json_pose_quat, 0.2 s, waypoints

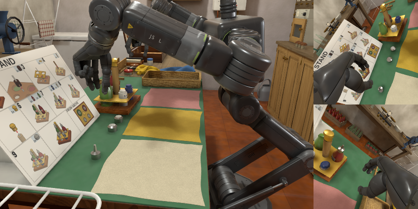R 420 -80 192, 0 0 -100, 99 -17 0, 46, tips 15 16 124, 24 77 126, 6 77 125, -10 40 66, -22 39 59. L 501 420 189, 0 0 -100, -64 77 0, 36, tips 15 -21 124, 23 -72 126, 6 -72 125, -10 -40 66, -21 -39 60. Base. Camera 364 1066 385, -2 -93 -36, -100 3 0
{"right": {"position": [0.420, -0.080, 0.192], "rotation": [0.001, -0.765, -0.644, 0.002], "gripper": 0.046, "thumb": [0.015, 0.016, 0.124], "index": [0.024, 0.077, 0.126], "middle": [0.006, 0.077, 0.125], "ring": [-0.010, 0.040, 0.066], "little": [-0.022, 0.039, 0.059]}, "left": {"position": [0.501, 0.420, 0.189], "rotation": [0.002, -0.341, 0.940, 0.000], "gripper": 0.036, "thumb": [0.015, -0.021, 0.124], "index": [0.023, -0.072, 0.126], "middle": [0.006, -0.072, 0.125], "ring": [-0.010, -0.040, 0.066], "little": [-0.021, -0.039, 0.060]}, "base": [0.000, 0.000, 0.000]}

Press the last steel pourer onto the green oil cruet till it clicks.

{"right": {"rotation": [0.000, -0.761, -0.648, 0.000], "gripper": 0.045, "thumb": [0.015, 0.017, 0.124], "index": [0.024, 0.076, 0.126], "middle": [0.006, 0.076, 0.125], "ring": [-0.010, 0.041, 0.065], "little": [-0.021, 0.040, 0.059]}, "left": {"position": [0.508, 0.436, 0.155], "gripper": 0.038, "thumb": [0.015, -0.020, 0.125], "index": [0.023, -0.073, 0.125], "middle": [0.006, -0.074, 0.125], "little": [-0.020, -0.039, 0.059]}}
